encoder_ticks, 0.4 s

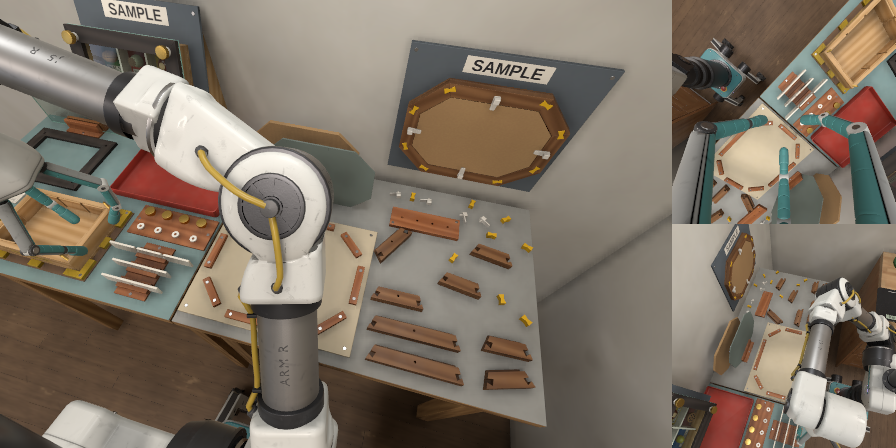R joints 150 -5 -81 75 -53 101 -107, 358 215 1137, 10 4 -99, 96 25 11, 57, tips 0 -35 200, 30 17 199, -30 17 199. Torso joints 170. Base. Camera 186 -238 1583, 53 13 -84, 25 -97 1
3750,1995,1127,2900,1449,3201,828,57,0,-35,200,30,17,199,-30,17,199,170,0,0,2048

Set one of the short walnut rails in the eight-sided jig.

3741,2135,1041,2956,1427,3187,1262,58,0,-36,200,31,17,199,-31,17,199,170,0,0,2048
